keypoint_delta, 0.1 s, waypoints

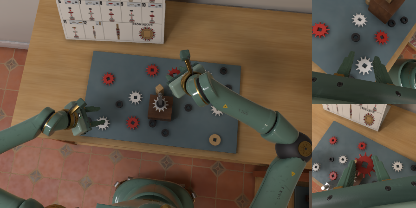R 46 880 297, -32 82 48, 82 -2 58, 39. L -232 1031 187, 57 79 23, 38 -1 -92, 43. Base. Camera 1125, -2 98 22, 100 2 0

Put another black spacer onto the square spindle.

R482460476533500523469502478 L452517498498500497499501498 B500500500
